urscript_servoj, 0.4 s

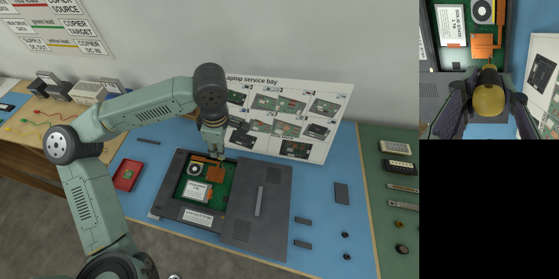R joints -45 117 67 106 57 102 20, 617 -115 1062, 0 0 -100, 100 1 0, 31. Torso joints 618. Base. Camera 342 -226 1562, 50 25 -83, 28 -95 -12
servoj([-0.7939, 2.0373, 1.1619, 1.8541, 0.9975, 1.7870, 0.3416])
rq_move(190)
set_torso([0.618])
set_base([0.000, 0.000, 0.0000])

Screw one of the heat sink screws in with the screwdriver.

servoj([-0.7876, 2.0441, 1.1629, 1.8519, 0.9913, 1.7847, -0.6147])
rq_move(254)
set_torso([0.617])
set_base([0.000, 0.000, 0.0001])
